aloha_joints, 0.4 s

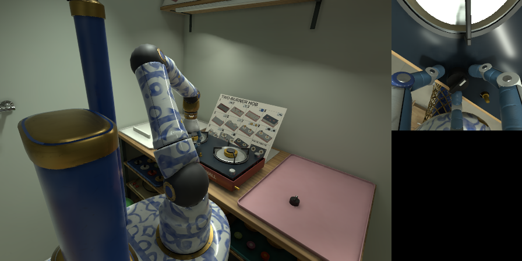R joints -87 35 -57 106 34 59 96, 372 309 90, -1 0 -100, 20 -98 0, 42, tips 0 -29 147, 25 14 147, -25 15 147. Torso joints 479. Base. Camera -220 -291 527, 67 64 -38, 70 -71 4
[-1.526, 0.603, -0.989, 1.845, 0.587, 1.027, 1.668, 0.30, 0.000, -0.029, 0.147, 0.025, 0.014, 0.147, -0.025, 0.015, 0.147, 0.479, 0.000, 0.000, 0.000]

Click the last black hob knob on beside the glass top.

[-1.566, 0.500, -1.066, 1.805, 0.478, 1.134, 1.707, 0.33, 0.000, -0.032, 0.147, 0.027, 0.016, 0.147, -0.027, 0.016, 0.147, 0.479, 0.000, 0.000, 0.000]
